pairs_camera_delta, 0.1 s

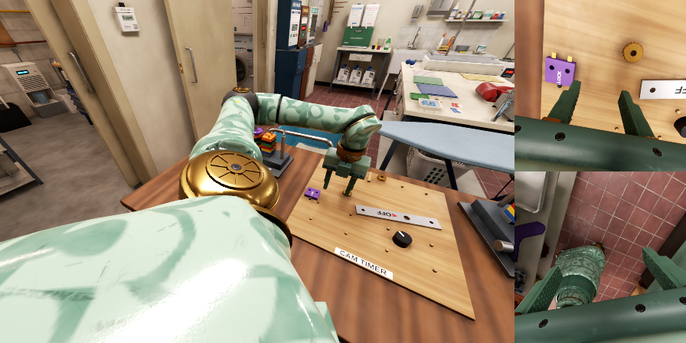R 390 437 -65, 0 78 62, 12 62 -78, 110. L 244 51 591, 0 78 62, 87 30 -38, 53. Base. Head 83 38. Camera 477, 0 -78 -62

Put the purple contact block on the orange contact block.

R: position x=-1 y=-1 z=+0 rotation rx=-0.1 ry=+0.1 rz=-0.1 | L: position x=-1 y=+0 z=+0 rotation rx=-0.1 ry=+0.1 rz=-0.1 | base forward=-28 left=+22 turn_left=-0.1
